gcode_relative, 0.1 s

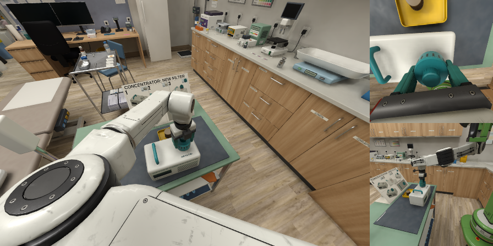R 796 13 171, 0 0 -100, -3 -100 0, 69. Camera 512 158 654, 59 -32 -74, -47 -88 0

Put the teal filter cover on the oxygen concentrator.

G91 G1 X0.0 Y0.0 Z0.0 A0.0 B0.0 C-2.3 S59.1
